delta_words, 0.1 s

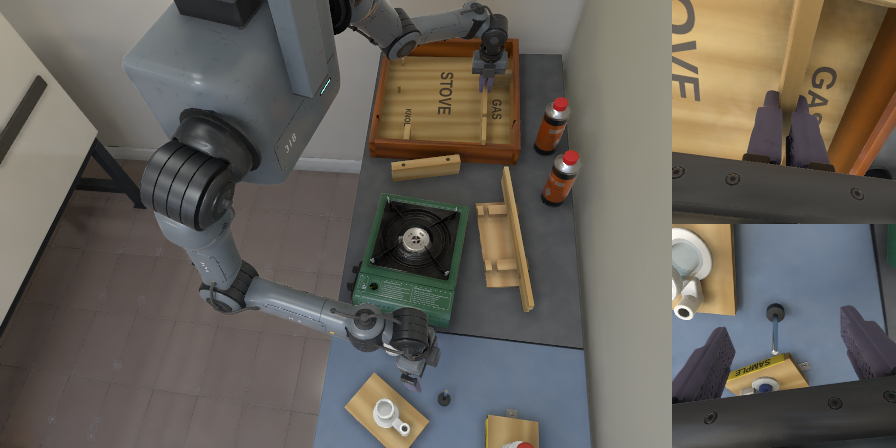R 49 1114 278, 14 99 -7, 42 0 91, 94. L 318 1175 1145, 0 100 0, 99 0 -17, 11. Base. Camera 1262, -11 86 50, 99 13 0

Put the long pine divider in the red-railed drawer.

R right 0 L down 7 away 1 tipaway 0 close 11 B500500500
